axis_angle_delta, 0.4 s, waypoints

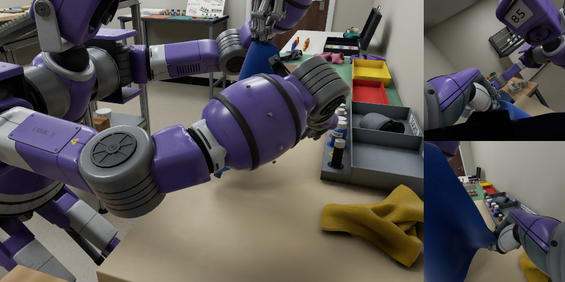R 568 89 151, -46 33 -82, 58 82 0, 0, tips 14 37 125, 25 48 125, 6 51 126, -11 43 56. L 486 109 341, -12 -40 -91, 28 86 -42, 0, tips 14 -38 125, 24 -51 126, 6 -51 126, -10 -43 55. Base. Camera 629 -566 455, -30 84 -45, 94 34 0

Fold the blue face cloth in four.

right position: 0.5 -4.2 1.4; rotation: -0.32 -0.63 -0.71 9.9; gripper: 0.0; thumb: 0.4 3.2 -1.5; index: -0.7 -1.5 -0.7; middle: -0.1 -1.5 -0.9; ring: 0.0 0.0 0.0
left position: 1.4 0.3 -0.7; rotation: 0.43 -0.17 0.89 2.9; thumb: 0.5 -3.1 -1.5; index: -0.4 1.6 -0.7; middle: -0.2 1.5 -0.9; ring: 0.0 0.1 0.1
base: 0.0 0.0 0.0
